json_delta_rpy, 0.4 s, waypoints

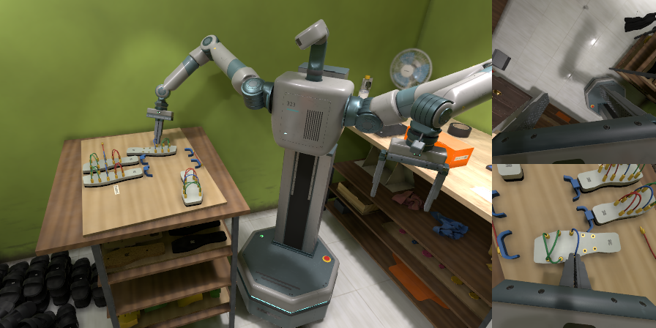R 127 -755 63, 40 6 -91, 33 -94 8, 3. L 472 382 318, 0 0 -100, 0 -100 0, 128. Base. Camera 1315 275 833, -79 -34 -51, -42 91 4

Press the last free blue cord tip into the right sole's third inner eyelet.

{"right": {"position": {"x": -0.3, "y": -0.3, "z": -5.2}, "rotation": {"roll": 0.0, "pitch": 0.5, "yaw": 0.0}, "grip": 0.14}, "left": {"position": {"x": 0.3, "y": -2.2, "z": 0.7}, "rotation": {"roll": 0.1, "pitch": 0.0, "yaw": 0.0}}, "base": {"forward": 0.1, "left": -0.1, "turn_left": 0.0}}
